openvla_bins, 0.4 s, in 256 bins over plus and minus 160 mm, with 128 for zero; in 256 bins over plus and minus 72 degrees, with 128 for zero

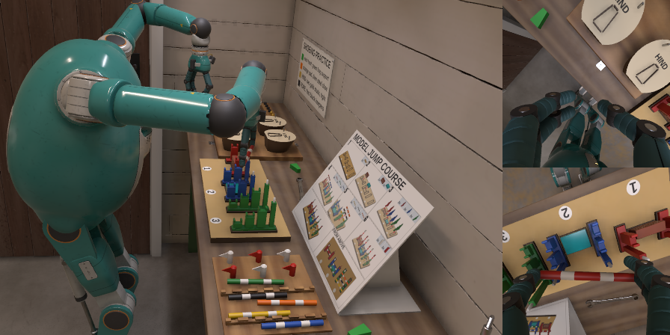R -16 -46 1362, -10 89 46, 13 -44 89, 116, tips 0 -69 146, 12 57 149, -12 70 146. L -192 -266 1695, -8 90 43, 80 31 -51, 28, tips 0 23 145, 12 -22 146, -12 -22 147. Base. Camera 685, 9 -90 -42

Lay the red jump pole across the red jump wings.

109 98 202 128 104 116 204 128 128 128 128 128 128 128 128 128 128 128 128 128 128 128 57 128 128 128 128 128 128 128 128 128 128 128 128
